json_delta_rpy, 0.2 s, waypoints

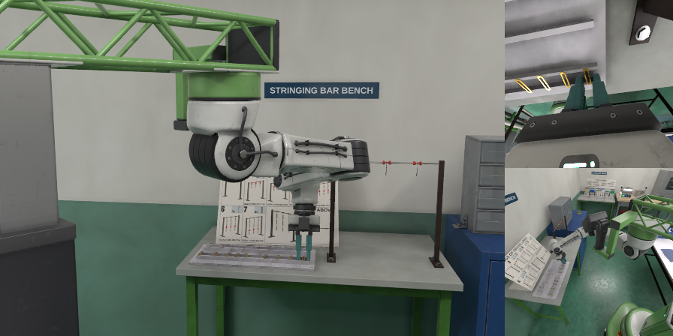R 827 207 852, -20 -16 -97, 62 -78 0, 18. Base. Camera -325 -743 1337, 69 71 -14, 71 -70 0

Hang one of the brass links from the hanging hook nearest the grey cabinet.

{"arm": {"position": {"x": 0.0, "y": 0.0, "z": 0.5}, "rotation": {"roll": 0.2, "pitch": 0.2, "yaw": 0.0}, "grip": 0.00}, "base": {"forward": 0.1, "left": -0.2, "turn_left": 0.0}}
